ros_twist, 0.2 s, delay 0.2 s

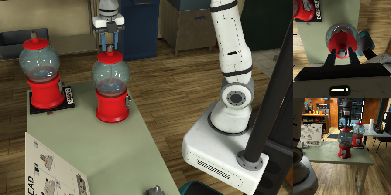R 549 144 1177, 1 0 -100, -52 -86 0, 37. Base. Camera -128 906 1685, 44 -67 -60, -82 -57 4

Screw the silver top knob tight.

twist: {linear: {x: 0.001, y: 0.002, z: -0.001}, angular: {x: -0.04, y: 0.00, z: 2.05}}
gripper: {position: 0.037}
cmd_vel: {linear: {x: 0.000, y: 0.000}, angular: {z: 0.00}}
